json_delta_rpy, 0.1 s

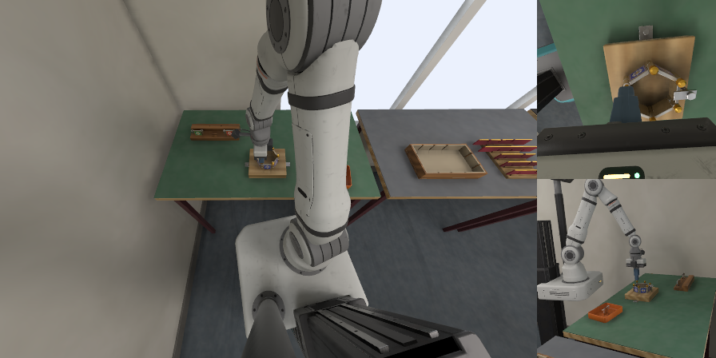R 427 71 98, 0 0 -100, 98 -21 0, 0. Base. Camera -13 136 706, 49 -10 -87, -21 -98 0

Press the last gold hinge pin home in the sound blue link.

{"arm": {"position": {"x": 0.8, "y": -1.0, "z": -4.3}}}
